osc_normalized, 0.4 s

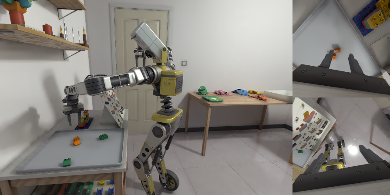R 345 -205 466, 0 0 -100, 0 -100 0, 110. L 386 476 116, 1 -1 -100, -21 -98 1, 48. Base. Camera -447 936 503, 52 -82 -25, -84 -54 1

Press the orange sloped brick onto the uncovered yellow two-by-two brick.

[0.000, 0.000, 0.000, 0.000, 0.000, 0.000, -1.00, -0.384, 0.226, -0.209, 0.006, -0.003, 0.245, 0.13, 0.000, 0.000, 0.000]
